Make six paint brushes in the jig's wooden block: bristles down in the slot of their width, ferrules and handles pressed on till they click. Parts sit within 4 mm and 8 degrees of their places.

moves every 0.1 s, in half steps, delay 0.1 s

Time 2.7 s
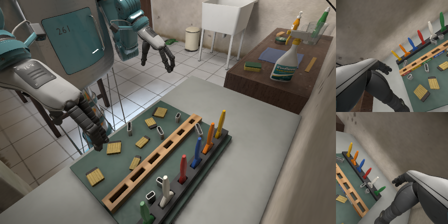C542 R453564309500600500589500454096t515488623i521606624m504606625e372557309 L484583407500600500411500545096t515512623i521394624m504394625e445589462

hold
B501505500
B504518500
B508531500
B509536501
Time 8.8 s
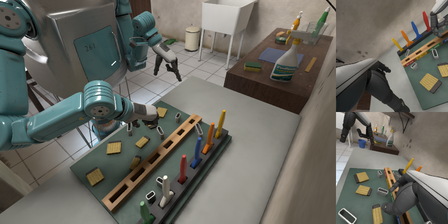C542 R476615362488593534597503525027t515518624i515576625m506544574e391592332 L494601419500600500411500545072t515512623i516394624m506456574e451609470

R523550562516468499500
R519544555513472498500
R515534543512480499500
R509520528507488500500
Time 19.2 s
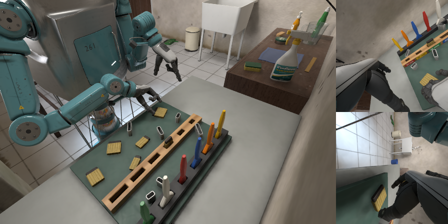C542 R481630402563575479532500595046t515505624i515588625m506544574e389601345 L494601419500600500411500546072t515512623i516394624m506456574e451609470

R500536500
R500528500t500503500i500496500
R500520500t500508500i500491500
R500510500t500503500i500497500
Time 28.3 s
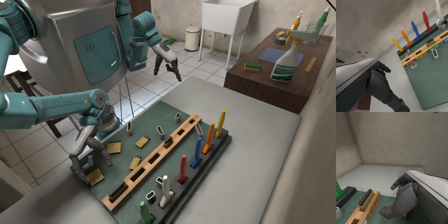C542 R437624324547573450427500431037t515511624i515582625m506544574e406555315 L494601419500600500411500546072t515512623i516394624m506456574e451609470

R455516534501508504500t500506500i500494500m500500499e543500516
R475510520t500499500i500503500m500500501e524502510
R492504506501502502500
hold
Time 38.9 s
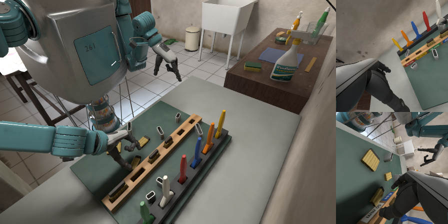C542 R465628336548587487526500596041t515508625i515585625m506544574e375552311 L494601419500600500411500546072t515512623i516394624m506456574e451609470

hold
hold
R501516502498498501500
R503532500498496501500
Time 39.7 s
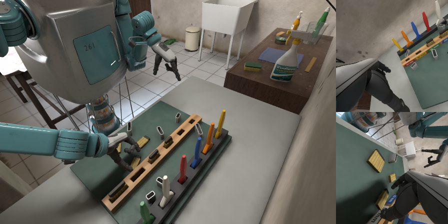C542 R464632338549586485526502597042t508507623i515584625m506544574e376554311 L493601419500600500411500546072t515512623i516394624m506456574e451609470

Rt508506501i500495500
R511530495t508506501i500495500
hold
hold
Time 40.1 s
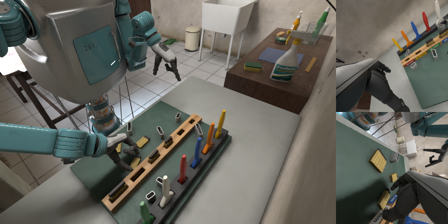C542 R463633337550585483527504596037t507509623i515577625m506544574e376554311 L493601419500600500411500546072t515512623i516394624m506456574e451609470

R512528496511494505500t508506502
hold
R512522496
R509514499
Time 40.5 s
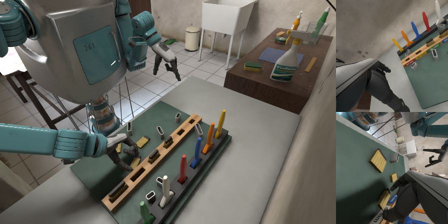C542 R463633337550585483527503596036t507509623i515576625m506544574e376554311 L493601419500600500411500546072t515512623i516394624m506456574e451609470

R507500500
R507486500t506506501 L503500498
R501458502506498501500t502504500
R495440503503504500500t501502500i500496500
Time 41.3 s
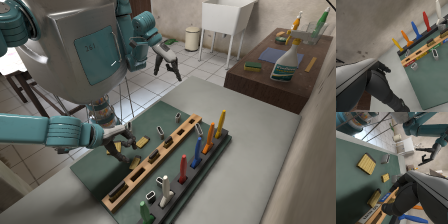C542 R462624338546587480537502593024t515519624i515572625m506544573e370549311 L494601419500600500411500545072t515512623i516394624m506456574e451609470

R482514513497532500500
R482516513499532498500
R485516510498530497500
R490522507498524497500
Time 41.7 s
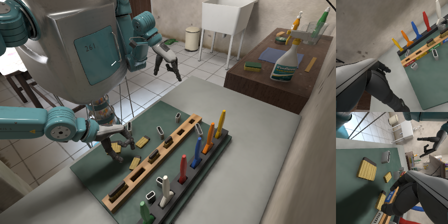C542 R458627340540586468558503582027t515518624i515575625m506544574e367551311 L494601419500600500411500546072t515512623i516394624m506456574e451609470

R494526502499516498500
R497526502500508500500
R498522501
R500512500500502500500
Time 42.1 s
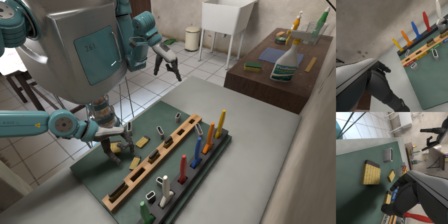C542 R457632340538585464566503575027t515518624i515575625m506544574e367555312 L494601419500600500411500546072t515512623i516394624m506456574e451609470

hold
hold
R503486498501496502500
R507474495503490505500t500497500i500503500
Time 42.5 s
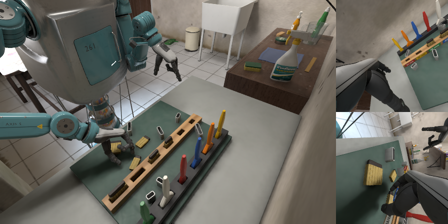C542 R457633340537585464566503575027t515518624i515575625m506544574e367555312 L494601419500600500411500546072t515512623i516394624m506456574e451609470

R510478493505482511500t500492500i500509500
R513488491508476514500t500491500i500509500e534468489
R519492489509474513500
R521492488510474515500
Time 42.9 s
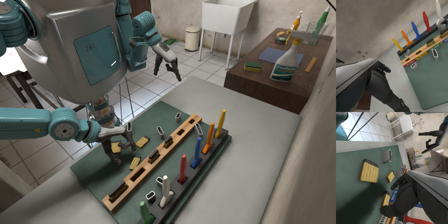C542 R459629339535589472555505584039t515510624i515584625m506544574e373549310 L494601419500600500411500545072t515512623i516394624m506456574e451608470

R519494489511472516500i500501500
R520494491513470515500
R521494492513470515500
R517500493511474512500
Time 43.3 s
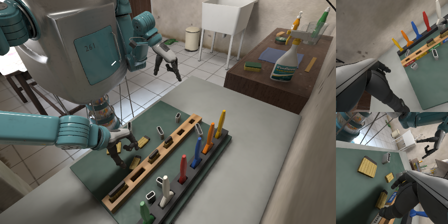C542 R463628337529595487536502593041t515508624i515585625m506544574e382549310 L494601419500600500411500545072t515512623i516394624m506456574e451608470

R512504496506482508500
R506504498503492505500
hold
hold
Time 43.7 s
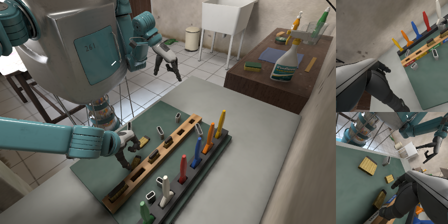C542 R465628336525597494525500597041t515508624i515585625m506544574e387551310 L494601419500600500411500545072t515512623i516394624m506456574e451608470

R501518502499502498500
R501534502
R501538502500502500500
R499542498t500503500i500497500
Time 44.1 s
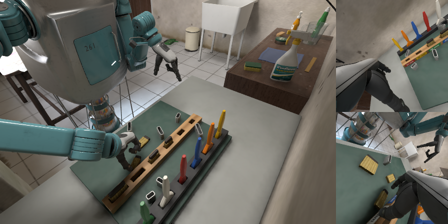C542 R465630337526596493526500596042t514507624i515585625m506544574e387552311 L494601419500600500411500546072t515512623i516394624m506456574e451608470

R499544496t502510500i500494500
R501542494t503512501
R507504495503500500500t504503501i500502500
R504504495503500500500t505503502
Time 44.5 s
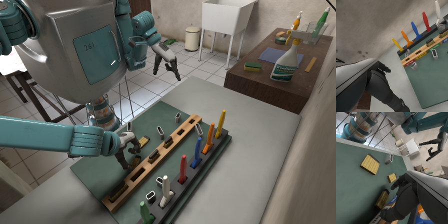C542 R465631337526596488529504596039t511508623i515580625m506544574e386552310 L493601419500600500411500546072t515512623i516394624m506456574e451609470

Rt505501501
hold
Rt502500501
R500508500
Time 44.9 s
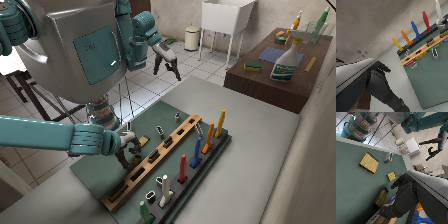C542 R466631337526596488529504596040t515509624i515584625m506544574e386552310 L494601419500600500411500545072t515512623i516394624m506456574e451609470

R498506501
R498504501
R497502500
R497500500t502499499i500497500
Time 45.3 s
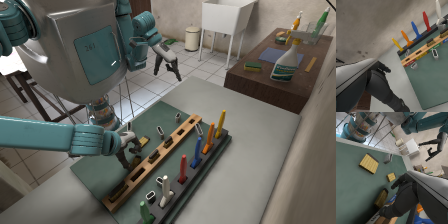C542 R465630337526596489528503596040t516509625i515584625m506544574e386552310 L494601419500600500411500545072t515512623i516394624m506456574e451609470

R500486500501496502500t500504499i500495500
R501470502498492504500t499498499i500498500
R501472502495484506500t499505500i500493500m500500499
R500484500492474510500t499503500i500499500m500499500
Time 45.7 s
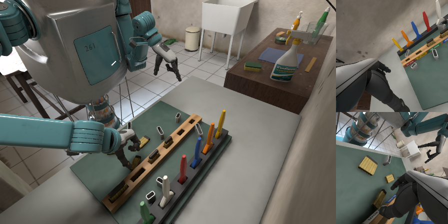C542 R465626337524596489522506597037t516510624i515580625m506544574e387550310 L494601419500600500411500546072t515512623i516394624m506456574e451608470

R502494499491468511500t499505500i500496500m500500499
R503496500489466512500t500502500i500502500m500500501e545492505
R501498502489466512500t500501500
R501498502489466512500
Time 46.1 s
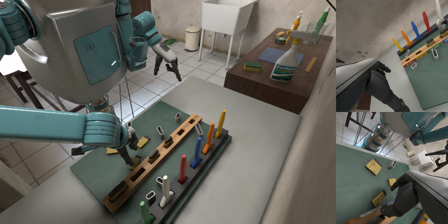C542 R465625337519597487497514599032t515514624i515579625m506543574e395549311 L494601419500600500411500545072t515512623i516394624m506456574e451608470

R501498502490466514500
R501496502489466515500
R501498502488466514500
R501498502489466512500
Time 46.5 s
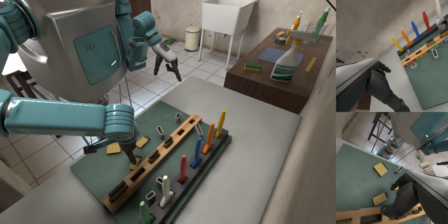C542 R465625337513598483470520593032t515514624i515579625m506544575e405548314 L494601419500600500411500545072t515512623i516394624m506456574e451608470

R500498503489466512500e545490515
R500498503489466512500
R501496502489466512500
R500498503489466512500
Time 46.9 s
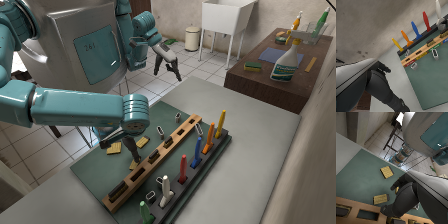C542 R465624337509597478446523581032t515514624i515579625m506544575e413547317 L494601419500600500411500545072t515512623i516394624m506456574e451608470

R500498503488466514500
R500498503489464515500
R501498502490464514500
R501498502489466512500
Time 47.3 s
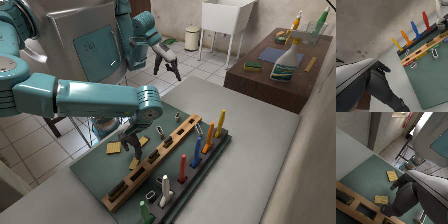C542 R465623337506596473425522562032t515514624i515579625m506544575e421546321 L494601419500600500411500545072t515512623i516394624m506456574e451608470

R500498503489466512500e534490520
R500498503489466512500
R500498503489466512500
R500498503489466512500
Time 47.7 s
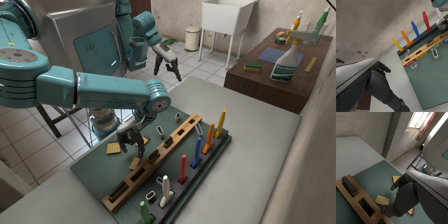C542 R465623338505594466410519539032t515514624i515579625m506544575e427545326 L494601419500600500411500545072t515512623i516394624m506456574e451608470

R500498503489466512500
R500498503489466512500
R500502503489466512500
R497506502489466512500
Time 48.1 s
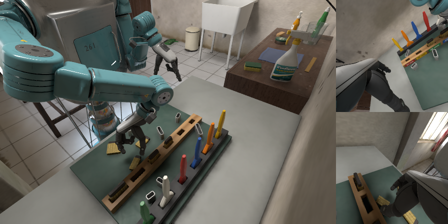C542 R465623338506591460402512513032t515514624i515579625m506544575e432545330 L494601419500600500411500545072t515512623i516394624m506456574e451608470

R498510504489464512500
R498512501488466514500e523502523
R500512503489466512500e524502524
R500512503489468512500
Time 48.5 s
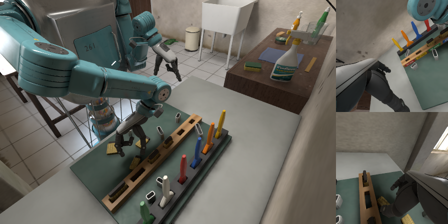C542 R465625338508589454401503487032t515514624i515579625m506544575e437546334 L494601419500600500411500545072t515512623i516394624m506456574e451608470

R498516501492472510500
R498520501494478509500
R498514501496488505500
R500506500
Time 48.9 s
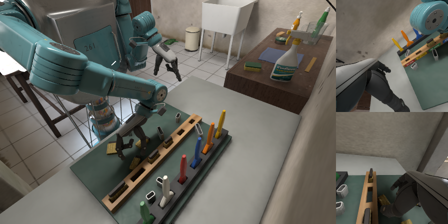C542 R464628338510587451404495471032t515514624i515579625m506544575e439548337 L494601419500600500411500546072t515512623i516394624m506456574e451608470

hold
hold
R501516502
R502532503
R501536502
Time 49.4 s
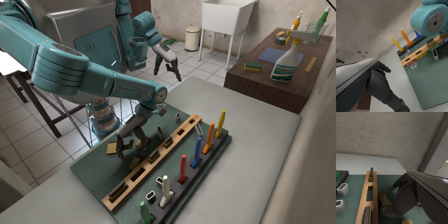C542 R464630339510587451404495471032t515514624i515579625m506544575e439550339 L494601419500600500411500546072t515512623i516394624m506456574e451608470

R500530500
R497520500499500498500
R494510502
R487506502
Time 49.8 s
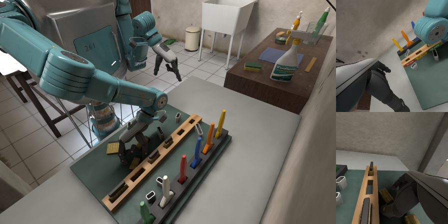C542 R464636339511586451404496471032t516514624i515579625m506544575e440553340 L494601419500600500411500545072t515512623i516394624m506456574e451608470

R478504503
R473502504t497502500
R473502504t496504500
R482502503t495504500
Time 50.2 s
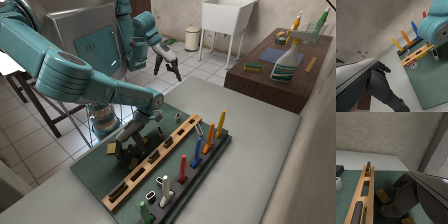C542 R460636339512586451404497471035t518511625i515579625m506544575e438553337 L494601419500600500411500546072t515512623i516394624m506456574e451608470

Rt495505500
Rt494506499
hold
R497502500502502503500t494506499
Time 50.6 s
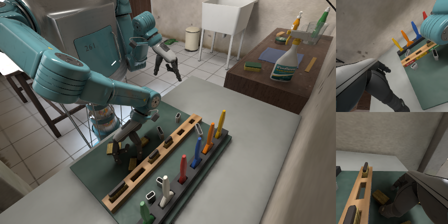C542 R459636340512586451404497471035t517512625i515579625m506544575e438553337 L494601419500600500411500545072t515512623i516394624m506456574e451608470

R504502499503514505500t494506499
R513502498505528504500t496505500i500497500
R518502497507534503500t499505500i500495500
R517504496507532503500t502504500
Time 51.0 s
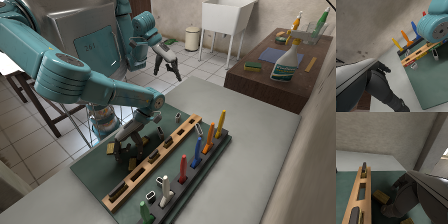C542 R461635340504588452401496484028t513518624i515578625m506544575e438554338 L494601419500600500411500546072t515512623i516394624m506456574e451608470

R513504494507524503500t503503501i500495500
R508504494504514502500t502500501i500498500m500500499
R505504497501508502500t502504500i500493499m500500498
Rt502510498i501487497m500500497e505498507
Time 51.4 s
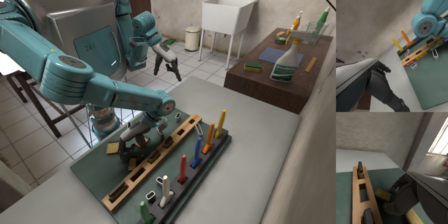C542 R463635340496590456400495499020t514524624i515573625m506543574e439556339 L494601419500600500411500546072t515512623i516394624m506456574e451608470

Rt502513497i501484497m500500497
R498502497t501495501i500504501m500500502
Rt500492502i499508502m500500502
Rt500489502i499511502
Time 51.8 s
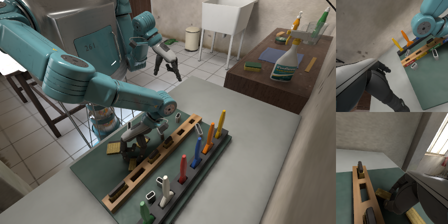C542 R463636339496589456400495500013t515527623i516567625m506543573e439555340 L494601419500600500411500546072t515512623i516394624m506456574e451608470

R499502498498498501500t500488501i499505500m500500501
R500504497t500501501i500495500
R502506499t500505501i501487500
R502508499t500510500i501487500
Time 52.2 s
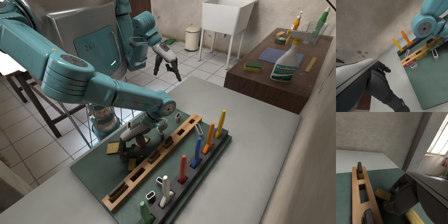C542 R463636339496589455400495499017t516525624i515571626m506543574e439555340 L494601419500600500411500546072t515512623i516394624m506456574e451608470

R499508498500500500500t499504499i500496499
Rt500510497i501493497m500500498
Rt500516495i502487495m500500497
Rt500518495i502486495m500500497
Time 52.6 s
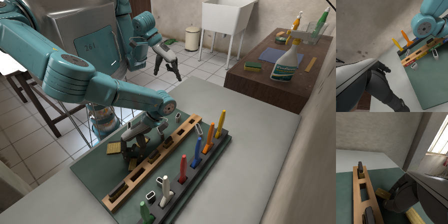C542 R463636340497589455400496498011t517527624i516563625m506543573e439555340 L494601419500600500411500545072t515512623i516394624m506456574e451608470

R493502497i502487496m500500497
R492492499m500500497
R491480501m500500497
R497464502t501513497i501490497m500500497
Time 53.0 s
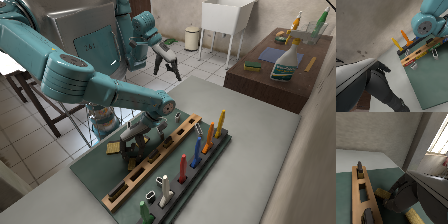C542 R462635339497589455400495498009t516529624i516563625m506543569e439554339 L494601419500600500411500546072t515512623i516394624m506456574e451608470

R502458503502504499500t501507499i500495499m500500497
R513458508506510491500m500500497
R518464512507516483500m500500497
R523478518510522479500m500501498
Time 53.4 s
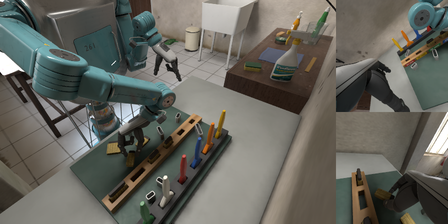C542 R464626341498590457400500503010t516529625i515565625m507544566e437548335 L494601419500600500411500546072t515512623i516394624m506456574e451608470

R526488521512526475500
R526492521512526475500
R526492521512526475500e487486485
R526492521513526474500
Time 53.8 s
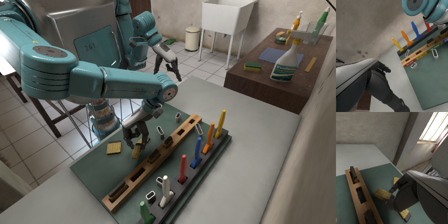C542 R469624345508593464404517522011t516529625i515565625m507544564e434546332 L494601419500600500411500546072t515512623i516394624m506456574e451608470

R526492521512526472500
R526492521513526474500
R528492522513526474500
R526492523512526475500
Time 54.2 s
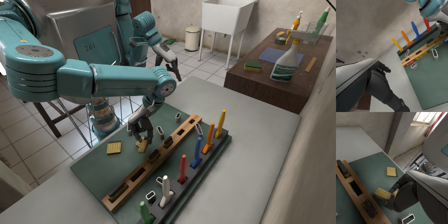C542 R476622350520593470415531542011t516529625i515565625m507544564e430545328 L494601419500600500411500546072t515512623i516394624m506456574e451608470

R525492522512526475500
R526492521513526474500
R526494521512524472500
R528494522511526473500
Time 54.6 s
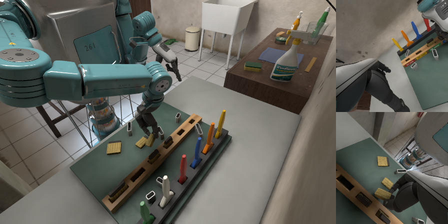C542 R482620355532591473432542561011t516529625i515565625m507544564e426546324 L494601419500600500411500546072t515512623i516394624m506456574e451608470

R526494523512526475500
R526494523513526474500
R525492522513524474500e481500487
R525492522513524474500
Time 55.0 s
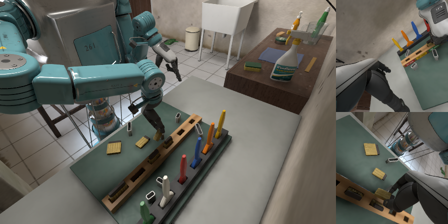C542 R488618360544586474454547576011t516529625i515565625m507544564e422547322 L494601419500600500411500546072t515512623i516394624m506456574e451608470

R526494523511526473500
R526494523511526473500
R527496525513526474500
R526498523513526474500
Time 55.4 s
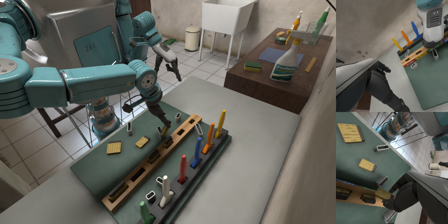C542 R494617365555579471479546586011t516529625i515565625m507544564e419549320 L494601419500600500411500546072t515512623i516394624m506456574e451609470

R528500522513526474500t501508498i501493498m500500499
R527502525512524472500t501507498
R527502525511524473500t501508498
R527502525512526475500t501510498i501491498
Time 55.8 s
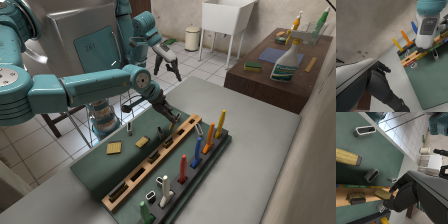C542 R500617370564570467504539592010t516529624i515565625m507544563e418555321 L494601419500600500411500546072t515512623i516394624m506456574e451609470

R529502524513526474500t501507498i501493498
R528504522512526472500t501509498i501492498
R526504523511526473500t501510497i502490497
R527502525511526473500t501512497i502489497
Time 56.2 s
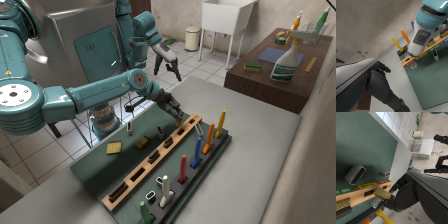C542 R506617375569561460528528592010t516530624i515565625m507544563e416568325 L494601419500600500411500546072t515512623i516394624m506456574e451609470

R529502524512526472500t501513496i502487496
R529502524512526472500t501515496i502486496m500501499
R529502524511526473500t501516495i502485495
R525504522508524477500
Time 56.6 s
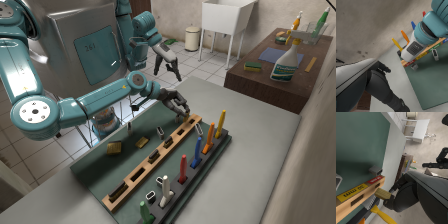C542 R512617380571551452550512586010t516530624i516565625m507545563e415583335 L494601419500600500411500546072t515512623i516394624m506456574e451609470

R520510518506518481500t501515495
R514520512505512487500t501514496i502487496
R507524507501506492500t501510498i501491498
R502514503t500506499i500494499
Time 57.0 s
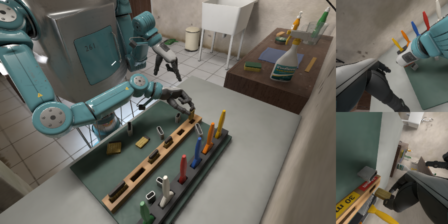C542 R516620383570546446561501580010t516530624i516565625m507545562e414591343 L494601419500600500411500546072t515512623i516394624m506456574e451609470

R500504500m500500501
hold
R500500500500500500500t500507498
R502500499
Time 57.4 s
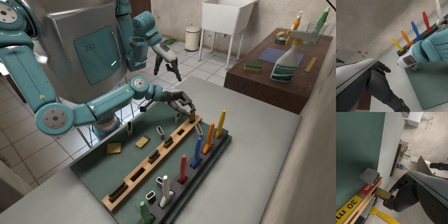C542 R516621383571545445561501579011t516530625i515565626m507545563e414592343 L494601419500600500411500546072t515512623i516394624m506456574e451609470

R504502495498496504500
R505506494497496507500
R505512497
R501518502
